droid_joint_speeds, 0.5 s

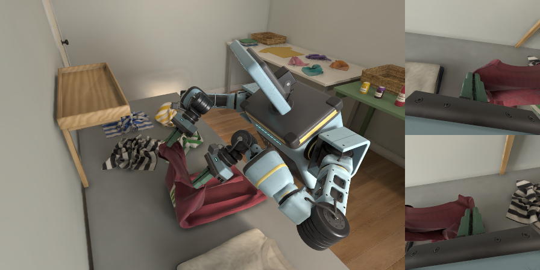R joints 121 35 -66 117 52 -93 65, 585 -115 1038, 75 11 -65, 15 -99 0, 4. L joints 123 39 -70 121 54 -90 67, 571 130 1030, 75 -12 -65, -15 -99 0, 4. Torso joints 321. Base. Camera 799 659 1611, -35 -75 -56, -90 43 0

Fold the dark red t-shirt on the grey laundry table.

[-0.01, -0.01, -0.01, -0.03, -0.01, 0.02, -0.02, 1.00, -0.01, 0.00, -0.01, -0.03, 0.00, 0.02, -0.02, 0.95, 0.000, -0.193, 0.002, -0.003]
